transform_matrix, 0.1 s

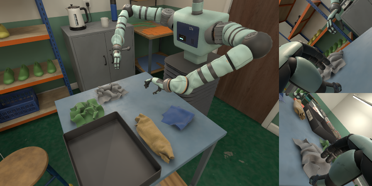R 550 -151 91, 22 33 -92, 51 76 40, 38, tips 13 14 104, 18 65 105, 3 65 105. L 510 170 91, 18 -47 -86, -32 80 -50, 38, tips 12 -14 104, 17 -65 105, 3 -65 105. Base. Camera 912 711 576, -42 -68 -60, -85 53 -1
right matrix: -0.828 0.513 0.225 0.550 0.560 0.758 0.333 -0.151 0.001 0.402 -0.916 0.091; gripper: 0.038; thumb: 0.013 0.014 0.104; index: 0.018 0.065 0.105; middle: 0.003 0.065 0.105
left matrix: -0.931 -0.319 0.178 0.510 -0.365 0.804 -0.470 0.170 0.006 -0.502 -0.865 0.091; gripper: 0.038; thumb: 0.012 -0.014 0.104; index: 0.017 -0.065 0.105; middle: 0.003 -0.065 0.105
base: 0.000 0.000 0.000

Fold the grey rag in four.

right matrix: -0.826 0.512 0.235 0.566 0.564 0.751 0.345 -0.144 0.000 0.417 -0.909 0.086; index: 0.018 0.064 0.105; middle: 0.003 0.064 0.105
left matrix: -0.921 -0.341 0.189 0.526 -0.390 0.800 -0.457 0.130 0.004 -0.495 -0.869 0.087; gripper: 0.039; thumb: 0.013 -0.014 0.104
